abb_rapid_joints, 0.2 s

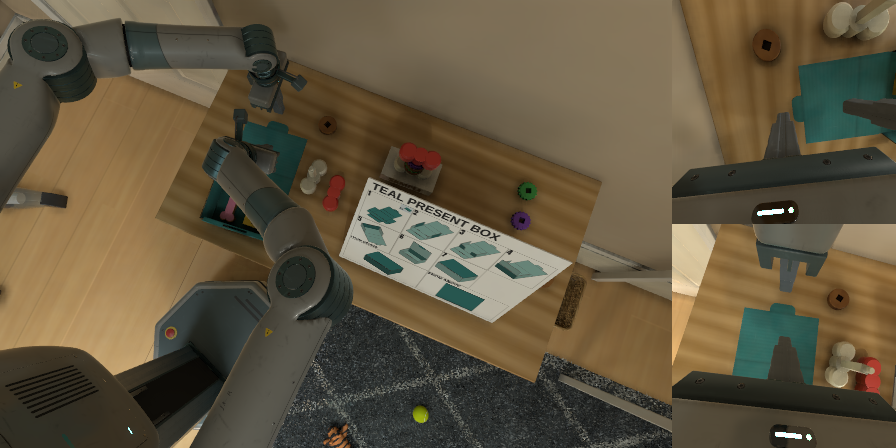R joints 85 -12 -119 74 -115 52 -103, 621 235 60, 38 19 -91, 44 -90 0, 0. L joints 81 31 -105 64 91 -69 -30, 722 296 54, 0 0 -100, -90 -44 1, 0. Torso joints 769. Base. Camera 512 -132 1009, 10 11 -99, 69 -72 -1
T_ROB_R: MoveAbsJ [84.5,-12.5,-118.6,74.0,-115.5,52.5,-103.5], vmax, fine, tool0;
T_ROB_R: g_MoveTo 0.0;
T_ROB_L: MoveAbsJ [80.7,31.1,-105.1,64.0,91.4,-69.1,-30.3], vmax, fine, tool0;
T_ROB_L: g_MoveTo 0.0;
Set_torso [769.0];
Set_base [0.0,0.0,0.0];

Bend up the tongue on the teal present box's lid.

T_ROB_R: MoveAbsJ [83.3,-12.5,-118.8,73.7,-117.7,52.1,-102.5], vmax, fine, tool0;
T_ROB_L: MoveAbsJ [80.2,31.2,-105.2,64.0,90.8,-68.2,-30.0], vmax, fine, tool0;
T_ROB_L: g_MoveTo 3.3;
Set_base [0.1,0.0,0.0];
